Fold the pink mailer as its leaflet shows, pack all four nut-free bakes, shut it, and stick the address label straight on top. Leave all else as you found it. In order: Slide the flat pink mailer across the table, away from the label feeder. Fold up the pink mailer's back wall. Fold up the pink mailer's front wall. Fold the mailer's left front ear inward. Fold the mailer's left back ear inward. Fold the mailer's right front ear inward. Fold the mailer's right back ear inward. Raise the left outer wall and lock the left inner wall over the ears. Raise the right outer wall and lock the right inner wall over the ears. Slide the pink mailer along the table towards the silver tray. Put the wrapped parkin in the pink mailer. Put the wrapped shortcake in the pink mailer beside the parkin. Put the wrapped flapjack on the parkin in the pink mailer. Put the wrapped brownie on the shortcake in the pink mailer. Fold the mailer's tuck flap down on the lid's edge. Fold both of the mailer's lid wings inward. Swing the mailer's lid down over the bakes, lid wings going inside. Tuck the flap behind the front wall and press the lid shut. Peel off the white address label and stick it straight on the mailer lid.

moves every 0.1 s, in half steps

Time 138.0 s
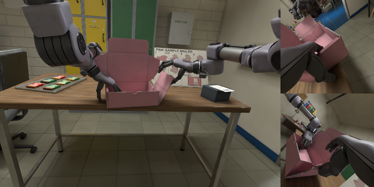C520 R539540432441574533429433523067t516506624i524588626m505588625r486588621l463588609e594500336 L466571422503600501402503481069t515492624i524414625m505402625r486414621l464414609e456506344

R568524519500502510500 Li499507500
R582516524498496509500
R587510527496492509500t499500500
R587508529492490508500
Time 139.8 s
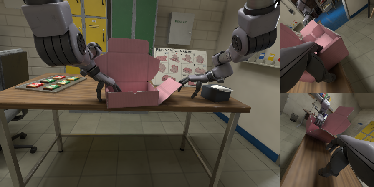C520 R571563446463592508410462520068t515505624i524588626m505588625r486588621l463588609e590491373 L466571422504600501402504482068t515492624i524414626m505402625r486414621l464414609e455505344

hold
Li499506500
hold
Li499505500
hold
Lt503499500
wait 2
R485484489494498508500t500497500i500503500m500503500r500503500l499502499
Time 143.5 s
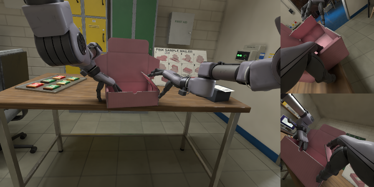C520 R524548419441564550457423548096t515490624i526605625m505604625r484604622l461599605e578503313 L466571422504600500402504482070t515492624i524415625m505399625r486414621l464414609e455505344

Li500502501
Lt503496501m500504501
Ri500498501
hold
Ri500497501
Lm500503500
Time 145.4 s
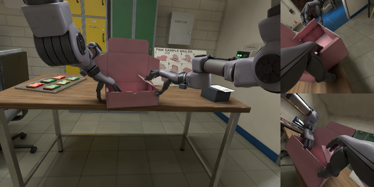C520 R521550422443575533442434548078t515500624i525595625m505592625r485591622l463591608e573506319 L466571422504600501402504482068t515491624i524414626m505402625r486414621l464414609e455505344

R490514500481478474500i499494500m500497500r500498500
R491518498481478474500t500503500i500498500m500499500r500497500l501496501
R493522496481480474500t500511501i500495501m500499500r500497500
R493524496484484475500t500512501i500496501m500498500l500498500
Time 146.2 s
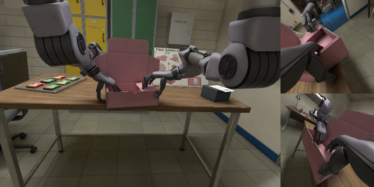C520 R519556422461592509419461544064t516508625i524585626m505588625r486587622l464585609e561509329 L466571422503600500402503482068t515491624i524414625m505402625r486414621l464414609e455505344

Rt500512499i500495500m500495500r500496500l501497500
Rl500498500
R501502496500498498500t499502500i501504500m500502500r500503501l499504499
R505502497497498497500t498489500i501515500m500511500r499511501l498511498
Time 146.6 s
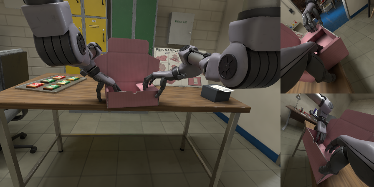C520 R519556421462592509418462543058t517511625i524582626m505586625r486585622l464584609e561509329 L466571422503600501402503481068t515491624i524414625m505402625r486414621l464414609e455505344

R507502496t498482499i501516500m500515500r499511500l497512497 Lt501498501
R509502496497498497500t499482498i501513499m500514499r499513499
R509504494499498496500t500490499i501507499m500509499r499508499l499505498
R507502496499498496500t500497500m500504500r499506499l499504498
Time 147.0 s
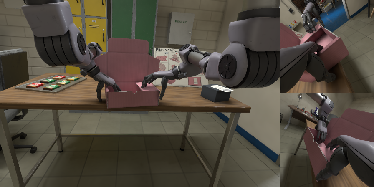C520 R520556421463593507417464543094t515492624i525599626m505603625r484601622l462596606e562509330 L466571422503600501402503482068t515491625i524414625m505402625r486414621l464414609e456505344

R509502494497498495500r500502500 Lt500498500
R509502494497498495500m500499501r500500501
R509502496497494495500r500499500
R510502500499488494500m500496501r500498500 Lt500499500
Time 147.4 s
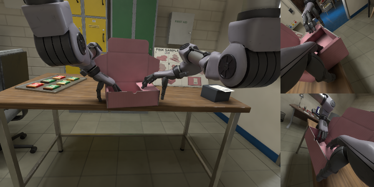C520 R522556421466594505415467541096t515492624i525601625m505605625r484603622l461598606e562509331 L466571422503600501402503481068t515491625i524414625m505402625r486414621l464414609e456505344

R510502506501478496500 Lm500501501
R508502508503468495500m500495500
R508500515505458495500
R507500519506452492500m500496500
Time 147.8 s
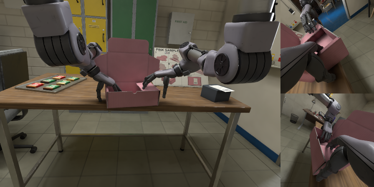C520 R523556423469595500407469522094t515492624i525601625m505602625r484601622l461598606e563508341 L466571422503600501402503481068t515491624i524414625m505402625r486414621l464414609e456505344

R507500521506450492500m500497500 Lm500500501
R507500521506450492500m500497501
R507500521507448494500
R506498517505454495500
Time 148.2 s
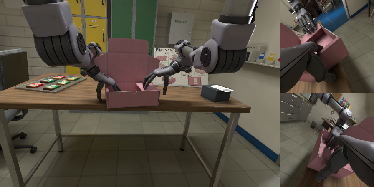C520 R525556429474596495405474485094t515492624i525601625m505601625r484601622l461598606e560506358 L466571422503600501402503481068t515491624i524414625m505402625r486414621l464414609e456506344

R504500507501474496500
R504502499 Lt500499500
Rm500499500
hold
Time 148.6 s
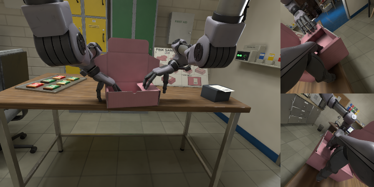C520 R525556430476597493407475474093t515492624i525601625m505600626r484601622l461598606e558504364 L466571422503600501402503481068t515491624i524414625m505402625r486414621l464414609e455506344

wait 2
Lt501500500
R499502496t500502500i500497500m500497500r500497500l501497501
R495504497t500504500i499495500m500495500r500495500l501495502 Li500501501
R491504496501500498500t500504500i500495500r500495500l501495502
R489504498t500504500i500495500m500495500r500495500l501496501
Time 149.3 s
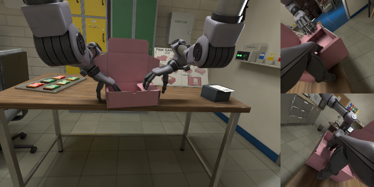C520 R524556430477597494407476474086t515496625i525596625m505597625r485597621l463590609e557504364 L466571422504600501402504481068t515491624i524414626m505402626r486414621l464414609e455506344

R487506499t500504500i499495500m500495500r501495500l501495501 Lt500499500
R487506499t500504500i499495500m500495500r501495500l501496500
R489504498t500504500i499495500m500495500r500495500l500498499 Lm500499500
R489504498500500498500t500504500i499495500m500495500r500495500
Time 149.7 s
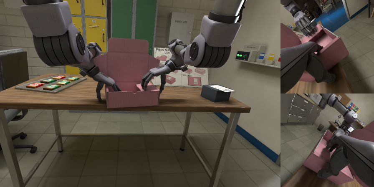C520 R521557431477597494407476474075t515501625i524590625m505592625r485591621l464583611e554504364 L466571422504600501402504481068t515491624i524414626m505402626r486414621l464414609e455506344

R491504498t500504500i499495500m500495500r500495500 Li500500499
R493506498t500504500i499494500m500495500r500495500l500498499
R500506498501500498500t500504500i499495500m500495500r500495500l501495500 Lt500500501i500501500
R501508498t500504500i499495500m500495500r500495500l501494500 Lm500500501
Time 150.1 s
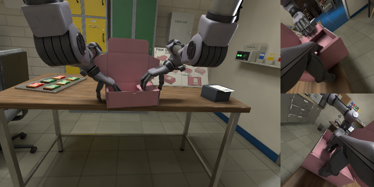C520 R520557431478597494406477473065t515506625i524585625m505587625r486585621l465581609e552503365 L466571422503600501402503481069t515491624i524413625m505401625r486414621l464414609e455506344

R505510497501500496500t500504500i499495500m500495500r500495500l501494500 Lm500500501
R507510496t500504500i500495500m500495500r500495500l501495500
R508512498501500496500t500504500i500500501m500501500r500495500l501494500
R510514498502500491500t500504500i500501500m500501500r500495500l501495500 Lt500501500
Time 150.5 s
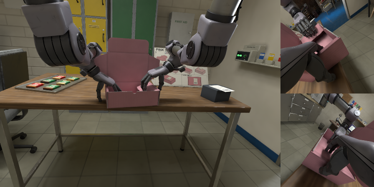C520 R520559432480598495406479473058t515510625i524582626m505584625r486579621l466574609e552503365 L466571422503600501402503481068t515491625i524413625m505401625r486414621l464414609e456505344

R507516496502500489500t500504500r500495500l501495500
R507518496503500487500t500504500i500501500r500499500l501495500 Lm500500501
R507520496503502487500t499505500i500501500l501495500
R507520496503502487500t499505500r500501500l501495500 Lt500501500i500501500
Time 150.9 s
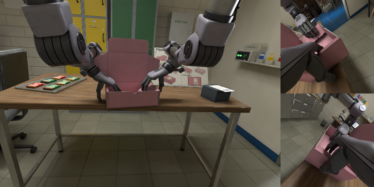C520 R522562432488599497404487473055t515515625i524584626m505585625r486578621l468567609e550503364 L466571422503600501402503481068t515491624i524414625m505402625r486414621l464414609e456505344

R507518496503500487500t500505500l501495500
R507516496502500489500t500505500l500501500
R509516496t500505500
R511514495499500496500t500504500
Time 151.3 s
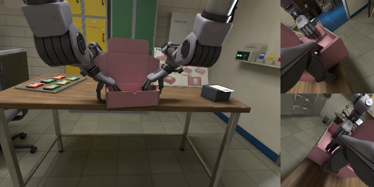C520 R523565432494600499404494473049t515521625i524584626m505585625r486578622l468568609e548503364 L466571422503600501402503481068t515491624i524414625m505402625r486414621l464414609e456505344

R512512497t500504500 Li500502501
R510510498t500505500l500499500
R512510497l500499500
R512510497t500504500l500499500
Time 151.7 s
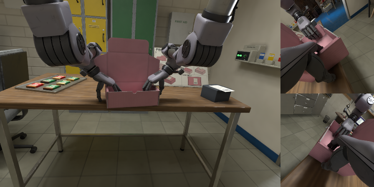C520 R524566433495600499404495473043t515526625i524584626m505585625r486578622l467569609e549503365 L466571422504600501402504481068t515491624i524414626m505402625r486414621l464414609e455506344

R512510497t500504500l500499500
R510508498t500504500l500499500
R510506498t500504500l500499500
R510506498t500503500l500499500
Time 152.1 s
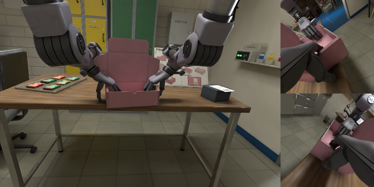C520 R526567433495600499404495473039t515531625i524584626m505585625r486578622l467571609e550503366 L466571422504600501402504481068t515491624i524414626m505402625r486414621l464414609e455506344

R512506497t500504500l500499500 Li500501500
R512506497t500504500l500499500
R512506497t500504500l500499500
R512506497t500504500l500499500
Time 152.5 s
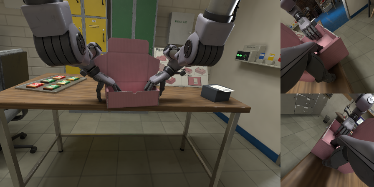C520 R527567433494600500404494472034t515535625i524584626m505585625r486580622l466575609e550503366 L466571422503600501402503481068t515491624i524414625m505401625r486414621l464414609e455505344

R512506497t500504500r500499500l500499500
R512504497t500504500r500499500l500499500 Lt501502500
Rt500504500r500499500
Rt500504500r500499500 Li500502500
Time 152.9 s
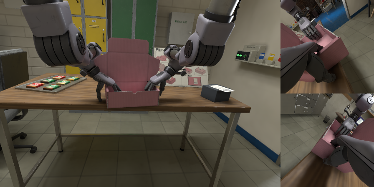C520 R527567433494600500404494472030t515540625i524585626m505585625r486582622l466577609e551503366 L466571422503600501402504481068t515491624i524414625m505401625r486414621l464414609e455506344

R507502496t501508497i500496500m500498500r500499500l500502501
Rt502520491i499488499m500494499r500497500
R507502496t504531482i498480498m500489498r500495499l500501500
R505500497t505533479i498477496m500488497r500494499l500498500
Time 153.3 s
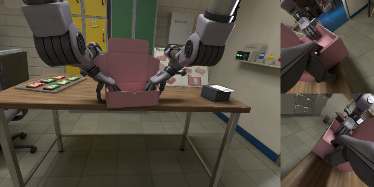C520 R528567433494600499404494473022t515547622i524584625m505584625r486583622l465580610e551503366 L466571422503600501402504481069t515491624i524414625m505402625r486414621l464414609e456506344

Ri498476496m500487498r500493499l500497500
R505498497t506531481l500496500
Rt506531481r500494500l500496500 Li500502501
R500496498t506530482m500491499r500494500l500496500
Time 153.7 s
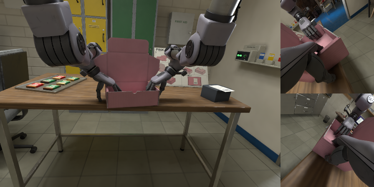C520 R529567434495600499404495473010t515552621i523576625m505577624r486578621l466577609e552503366 L466571422504600501402504481068t515492624i524414625m505402625r486414621l464414609e455506344

R497496497i499483497r500495500l500495500 Lt501500501
Rt506528483m500494499r500495500l500495500
Rt507529483i499486497r500495500l499496500 Li500500501
Rt507530482i499486497l499497500 Lm500498501
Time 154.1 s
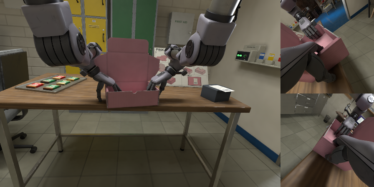C520 R529567434496600499404496473004t515554621i523572625m505573624r487573621l466573609e551503366 L466570422504600501402504481068t515492625i524415626m505403625r486414621l464414609e455506344

Rt507532482i499485496m500494499r500495499l499496500
Rl499496500 Lt501500500
Rt508532481i499484496l498496500 Li500500499
Rt508532480m500494498l498496500 Lm500498500
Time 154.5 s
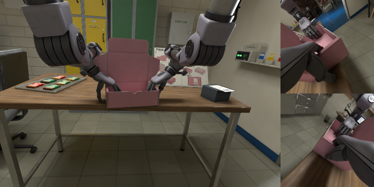C520 R529567433496600499404496473004t515554622i523572625m505573625r487573621l466573609e551503366 L466570422504600501402504482068t515491625i524415626m505402626r486414621l464414609e455506344

Rl498496500
Ri499484496l498496500
Ri499484496l497496500 Li500500501m500497501
Ri499484496l497496500 Lt501501500
Ri499484496l497496500 Li500499501
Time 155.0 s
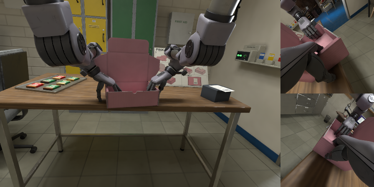C520 R529567433496600499404496472004t515554622i523573625m505573625r487573621l467573609e551503366 L466571422503600501402503482068t515492624i524415625m505402625r486414621l464414609e455506344

Ri499484496l497496500
Ri499484496r500495499l497496500
R495496497499502504500t507526485i500488497m500496499l496497500 Li500499500
R493498498498502509500t506518491i500492499m500498500r500497499l496497500 Lt501501500
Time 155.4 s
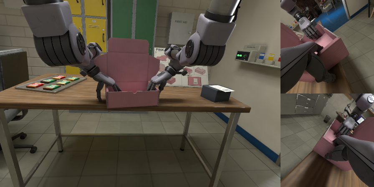C520 R529567433495600498404495473004t515554622i523573625m505573625r487573621l467573609e551503366 L466571422504600501402504482068t515491624i524414625m505402625r486414621l464414609e455506344

R493498498498502511500t505513494i500495499m500500499l496497500
R493496498497502513500t504510496i501498500m500501500r500498500l496498500
R495498495497502513500t503508497i501500500m500502500r500499500l495498500
R495500495497502513500t502508497i501502500m500501500l495499500
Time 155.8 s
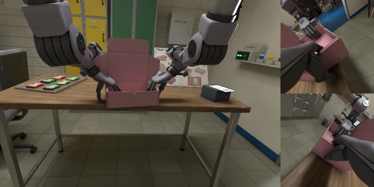C520 R528567434489599497404489473007t517551624i523572625m505574625r487572621l467573609e554502368 L466571422503600501402504482068t515491624i524414625m505402625r486414621l464414609e455506344

R494502493496500511500t501507497i501502500l495499500
R495502495496500511500t499509496i500499500 Lt501501500m500497501
R495502495498500511500i500499500
Rt500509497m500501501
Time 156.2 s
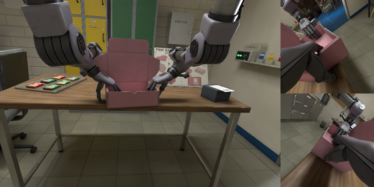C520 R528567434482598495405482473010t516549624i523572625m505574624r487572621l466573609e556502369 L466571422504600501402504482068t515491624i524414625m505402625r486414621l464414609e455506344

Rt500509497
R495500495499502502500
Rt500509497 Lt501500500
Ri500501500
R495504495t500509497 Li500499501
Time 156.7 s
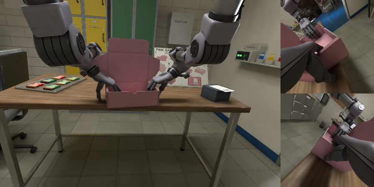C520 R528567433482598495405481473011t516548624i523573625m505575625r487572621l466573609e556502369 L466571422504600501402504482068t515491624i524414625m505402625r486414621l464414609e455506344

R497510495 Lt501500501m500496501
R495514495
R495518495 Lm500496500
R494518493t500508497 Li500499500
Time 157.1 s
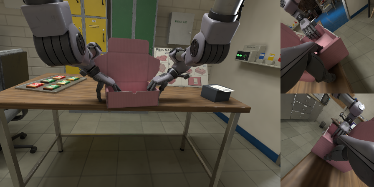C520 R528568434481598496406481473011t516549624i523573625m505575625r487572621l466575609e556501369 L466571422504600501402504482068t515491624i524414626m505402626r486414621l464414609e455505344

R496518493
Lm500498500
Rl500498501
Lm500499500
Rl500498500
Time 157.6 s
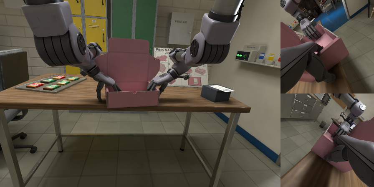C520 R528568434481598497406481472011t516548624i523574625m505575625r487572621l466577609e556502369 L466571422503600500402503482069t515491624i524414625m505400625r486414621l464414609e455505344

Rl500499500 Lm500500501
R496518491494502499500 Lm500501500
R496518491l500498500 Li500498500
R496520491l500498501
Rt500509497i500499500 Li500501500m500501500r500502500l500502500
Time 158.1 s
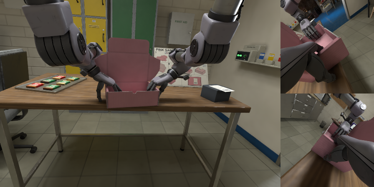C520 R528569434481598497406481472011t516548624i523574625m505575625r487572621l465578609e556501370 L466571422503600500402503482069t515492624i524414625m505400625r486414621l464414609e455505344

R498514490496502499500t501512495i500497499m500499499r500499500 L498520484t500496500i500504500m500505500r500505500l501505500
R499508488l500498500 L498512484i499506500m500506500l501505500
R499506488496502499500i500498500l500499500 L496504484498500500500r500505500l501505500
R499502488t501512495l500499500 L495498487t501496500m500506501r500505500l501505500
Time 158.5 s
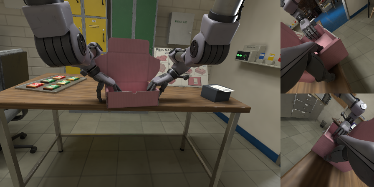C520 R528569434482598498406482472009t515549624i523572624m505574624r487571621l465579609e556502369 L466571421503600500402503481063t515489624i524417625m505404625r486419621l465420609e456506343

R498500490496500499500l500497500 L493494489500498500500t500496500i499505500m500506500r500505500l501505500
R499500494498500499500 L497492495i500505500m500505500r500505500l501505500
R500498498i500497499m500499500r500499500 L497494495500496498500t500496500i500505500m500505500r500505500l501505500
R500500498498502499500l500498500 L495496495500496498500t500496500i500505500m500505500r500505500l501505500
